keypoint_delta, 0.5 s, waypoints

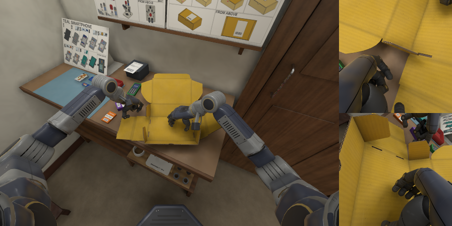R 47 560 380, 0 100 0, -91 0 42, 56, tips 15 11 125, 21 82 125, 4 82 125, -13 83 122, -27 85 109. L -185 557 447, -14 97 -18, -62 -23 -75, 29, tips 16 -17 107, 16 -77 107, 6 -44 75, -10 -40 67, -21 -39 60. Base. Head 0 50. Camera 586, 0 77 64, 100 0 0

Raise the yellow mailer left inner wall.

R509504496508499505494500494t500500500i500500500m500500500r500500500l500500500 L462493434532518544548495530t500500500i500500501r500499500l500500500 B500500500
